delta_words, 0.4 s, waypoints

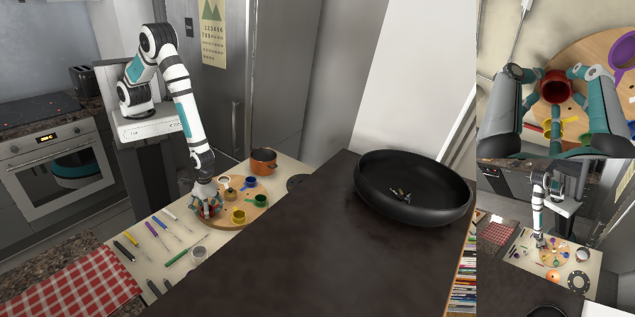R -127 756 773, 0 100 1, 91 0 42, 67, tips 0 -41 147, 39 -13 147, 24 34 147, -24 34 146, -38 -12 146. Base. Camera 809, 0 55 83, 100 0 0

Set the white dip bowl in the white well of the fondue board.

R right 38 up 48 away 6 tipnear 1 open 15t500492500i508497500m504506500r495506500l491497500
